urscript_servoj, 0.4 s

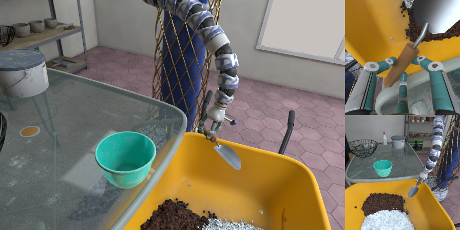R joints -59 30 -8 -9 -18 -20 119, 452 486 740, 24 -12 -96, 80 -55 27, 37, tips 0 -23 149, 24 15 148, -23 16 148. Torso joints 589. Camera 1351 781 1474, -72 -40 -57, -53 85 7
servoj([-1.0249, 0.5200, -0.1395, -0.1509, -0.3195, -0.3426, 2.0752])
rq_move(189)
set_thumb([0.000, -0.023, 0.149])
set_index([0.024, 0.015, 0.148])
set_middle([-0.023, 0.016, 0.148])
set_torso([0.589])

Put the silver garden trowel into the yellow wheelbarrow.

servoj([-1.0278, 0.5116, -0.1362, -0.1433, -0.3278, -0.3440, 2.0747])
rq_move(215)
set_thumb([0.000, -0.002, 0.141])
set_index([0.015, 0.001, 0.143])
set_middle([-0.016, 0.000, 0.143])
set_torso([0.549])
